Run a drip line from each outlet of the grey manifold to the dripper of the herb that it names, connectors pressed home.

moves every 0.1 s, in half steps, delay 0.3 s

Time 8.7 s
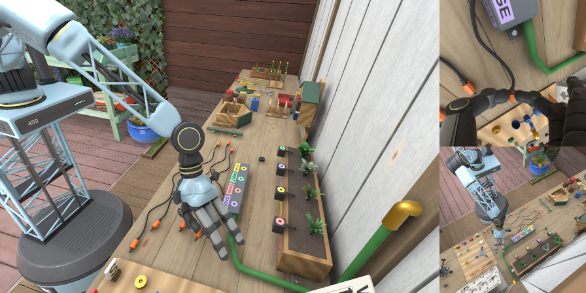C534 R493633340521591464565459436008t500482658i530608670m500513660r470605671e390496375

R521480530505530468500t500524484i500495502m500465473r500499500
R522482529504530470500i500497501
R522484529505528472500i500496501r500499500e525480564
R524486528507528471500m500464472r500497501e522484554
R524488528510528472500e510496522
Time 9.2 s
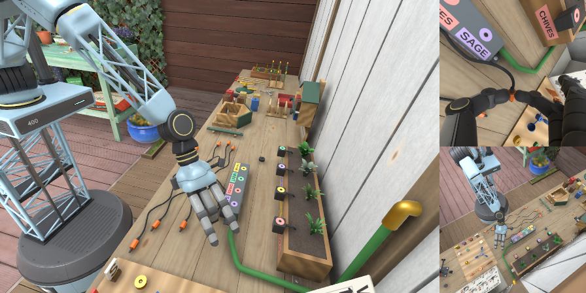C534 R498628347536584460533449421008t500482658i530598675m500514660r470599675e392488386

R526488527511528469500r500497501e497506486
R528488526510528467500e494510476
R530488529513530466500e495516469
R531490531514530463500e496522468
R530492529515530460500e501526468
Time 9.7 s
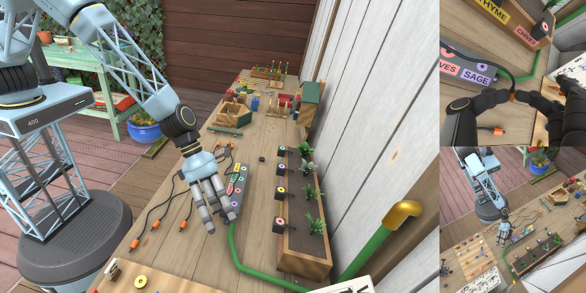C534 R506624354548576455495451413008t500483658i530594676m500514661r470595676e395486393

R530492529513532457500e506530469
R531494531513532452500
R529496528513534448500
R524500523513534448500e529550487
R518508520509532450500e538554498
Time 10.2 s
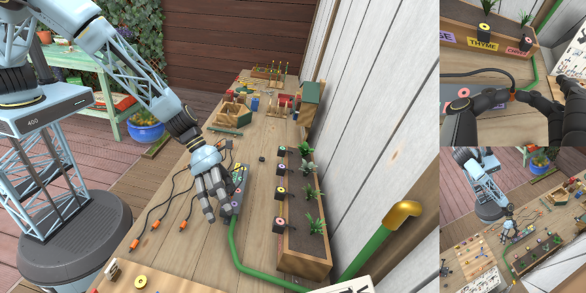C534 R514621362559562448456471415008t500483658i530594676m500514661r470595676e396493385

R509512513505526459500
R503514505503518471500
R499508498500512484500t500522485i500499501m500466474r500499501
Rt500519487i500496502m500470478r500495502
Rt500516490i500493503m500475483r500492503
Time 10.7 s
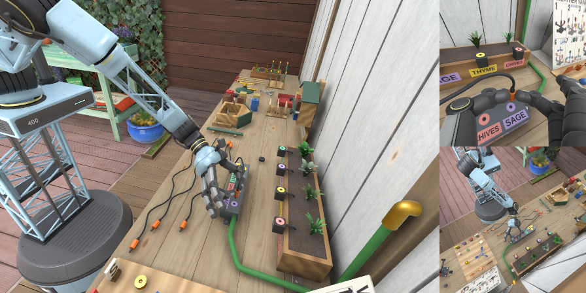C534 R518622366565544438432497427008t500483658i530594676m500514661r470595676e402503383

Rt500512492m500480487r500494502
Rt500512493i500499501m500481488r500499500
Ri500503499r500503499
hold
R496504502497500499500i500503498r500504499
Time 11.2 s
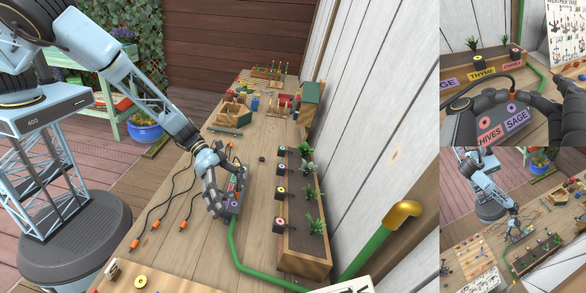C534 R518623366564540435429500430008t500482658i530589679m500513661r470589679e404506383

R494512506495500498500
R492518507492500498500
R495522503
R498522501
R500516500i500502500r500501499
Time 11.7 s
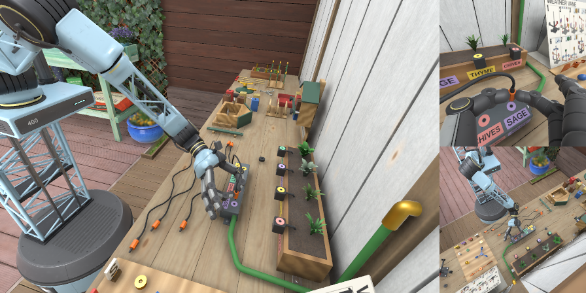C534 R517625367565538434429499429008t500482659i530593677m500513661r470594677e405508384

R500510500
R498508501
R500508500
R500506500
hold
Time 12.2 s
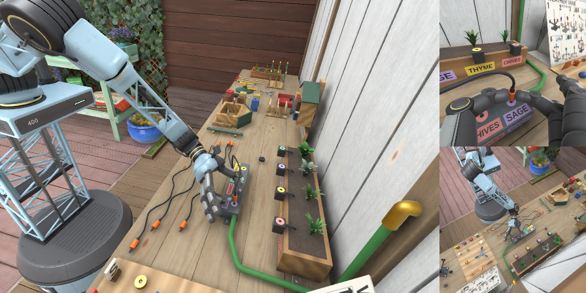C534 R517629367565537434429498430008t500482659i530595676m500513661r470594676e407511384

R500502500
hold
R500504500
hold
hold
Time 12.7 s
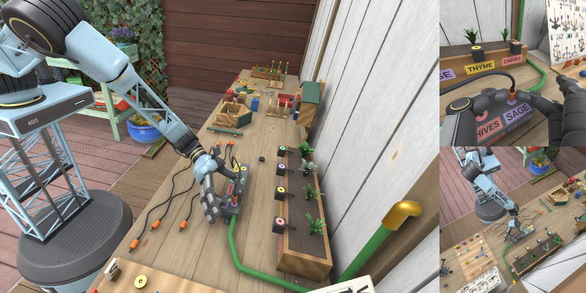C534 R517630367565537434429498430008t500482659i530595676m500513661r470595676e407512384

hold
hold
hold
hold
R499502498
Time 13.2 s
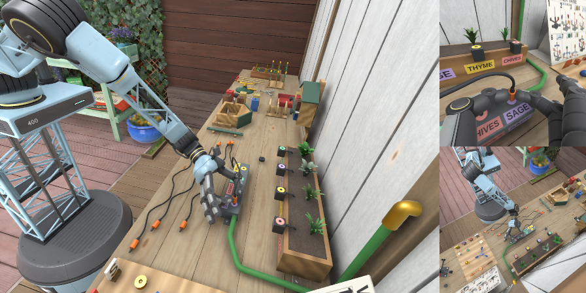C534 R517630367565537434429498430008t500482659i530595676m500513661r470595676e407512384

hold
hold
R500504500t500514491m500478485
Rt500516489m500474482
R499504498t500519488m500471480
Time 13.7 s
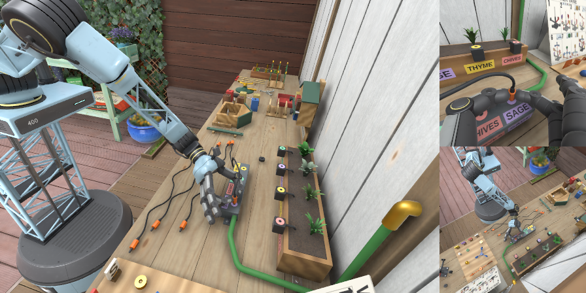C534 R517630367565537434429498430008t500482659i530595676m500513661r470595676e407512384

R501506497t500521486m500468476
R499506498t500523484m500466473
R500506500t500524483m500465471
R500508500
R499510498
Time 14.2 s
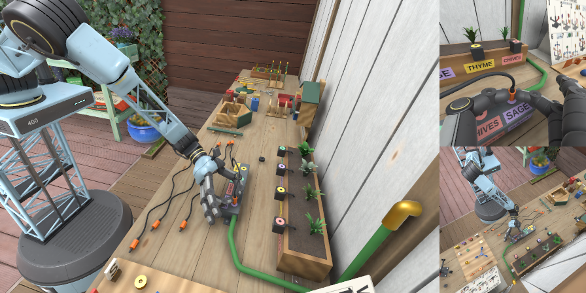C534 R517631367565537434429498430008t500482659i530595676m500513661r470595676e408513384

R499510498
R499512498
R499514498
R499514498
R499516498
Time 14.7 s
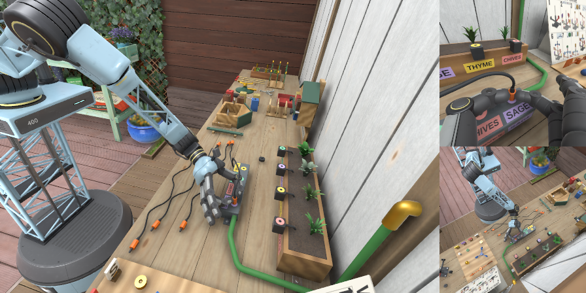C534 R517631367565537434429498430008t500483659i530595676m500513661r470595676e408514384

R499514498
R499512498
hold
hold
R499508498
R499504498
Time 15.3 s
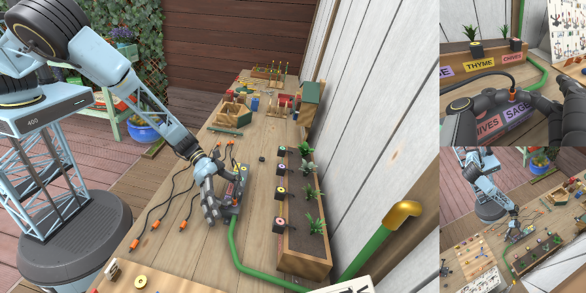C534 R517632367565537434429498430008t500483659i530595676m500513661r470595676e408514383

R500502500
R500500500
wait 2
Rt500513493m500480488
R499498498t500499500m500499500
Rm500501500
hold
R500500500t500499500m500501500
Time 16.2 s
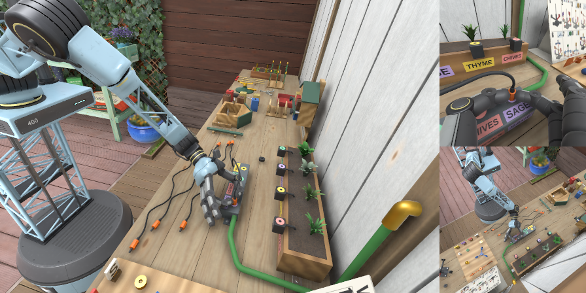C534 R517632367565537434429498430008t500482659i530595676m500513661r470595676e408514384

Rt500499500m500501500
Rt500495500i500502499m500505500r500502499
Rt500491500i500515492m500510499r500515492
Rt500492499i500519489m500508499r500520489
Rt500497499i500519488m500504499r500520488
Ri500516489r500516489
Ri500512491r500511491
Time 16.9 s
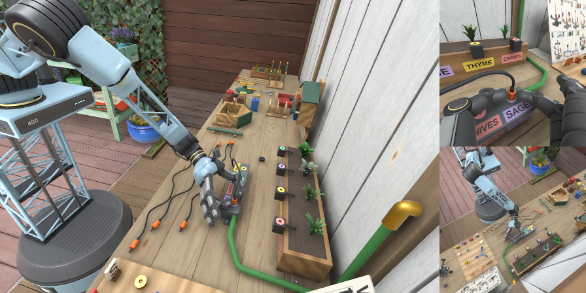C534 R517632367565537434429498430022t500476659i530603673m500521661r470602672e408514384

Rt500501500
Ri500503497
R491494509504502503500i500501499r500505496
R475484525507502505500i500501499r500505496
R459474550517506514500i500504496
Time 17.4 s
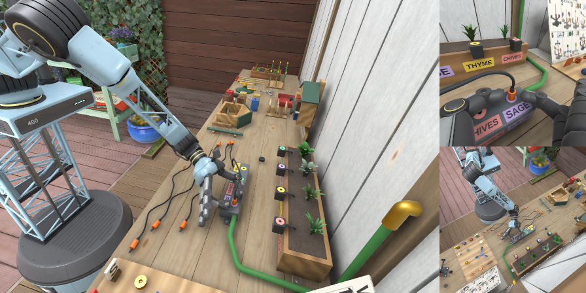C534 R517632367565537434429498430026t500474658i530623658m500523660r470621661e408514384

R447470570528512523500i500504497r500503497e466432509
R449472587539516531500e457448484
R458480600546516534500i500502498e458490452
R476488606550516537500e473532437
R495494609550516537500e497548456
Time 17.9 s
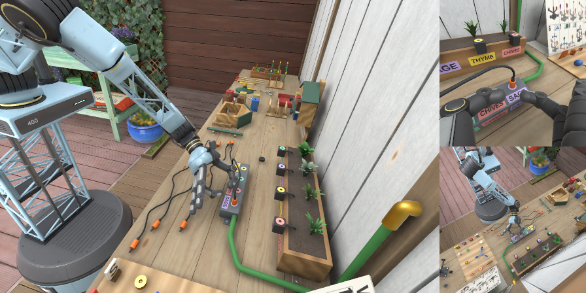C534 R509628376558550436426500433025t500474658i530623659m500523660r470624658e404504385

R512494610549514535500e518550483
R524494612550514534500e532556501
R535496611553514535500
R543496609555514534500
R545498608555514534500
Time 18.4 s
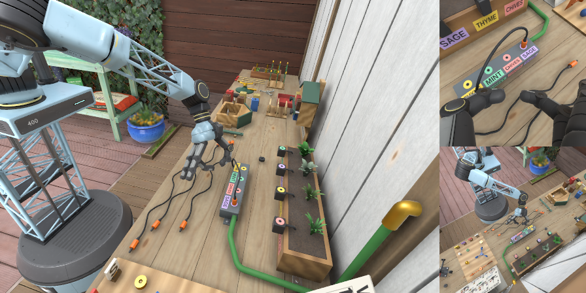C534 R504626403530585457417501444025t500474658i530625657m500523660r470625657e400509376

R546498607554514532500
R546500602556514531500
R543502597556514531500
R535508581551512527500
R524516553538510520500
